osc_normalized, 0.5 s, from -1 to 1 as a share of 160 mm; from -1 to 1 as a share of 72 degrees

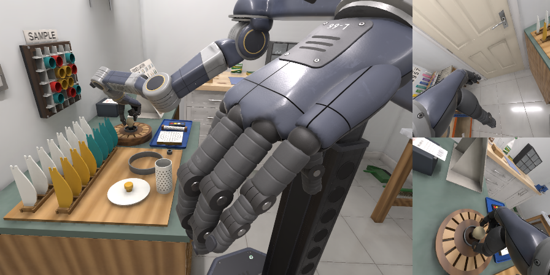R 431 -569 84, 0 0 -100, -76 -65 0, 28, tips 15 17 125, 15 76 126, 6 43 73, -10 41 64, -21 38 57. L 361 311 359, 0 0 -100, -100 0 0, 96, tips 15 12 123, 21 -106 124, 4 -106 125, -13 -107 122, -28 -104 102. Base. Camera 461 433 485, -34 -83 -44, -93 35 5

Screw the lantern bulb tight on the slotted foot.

[-0.004, 0.003, -0.003, 0.005, 0.003, 0.655, 0.41, 0.000, 0.000, 0.000, 0.000, 0.000, 0.000, 0.000, -0.003, 0.010, 0.001, 0.001, 0.010, -0.003, 0.009, 0.008, -0.001, 0.002, 0.000, 0.000, 0.000, 0.000, -1.00, 0.000, 0.000, 0.000, 0.000, 0.000, 0.000, 0.000, 0.000, 0.000, 0.000, 0.000, 0.000, 0.000, 0.000, 0.000, 0.000, 0.000, 0.000]
